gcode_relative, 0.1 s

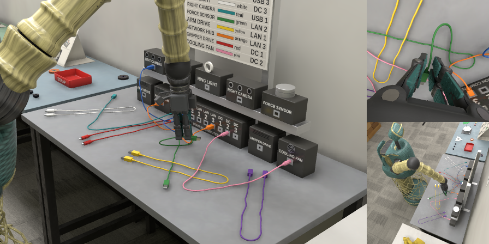R 675 -247 81, 5 -8 -100, 83 55 0, 15. Camera -379 -1265 751, 66 64 -39, 70 -71 1

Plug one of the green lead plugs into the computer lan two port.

G91 G1 X10.0 Y9.8 Z0.2 A0.0 B0.0 C6.2 S0.0
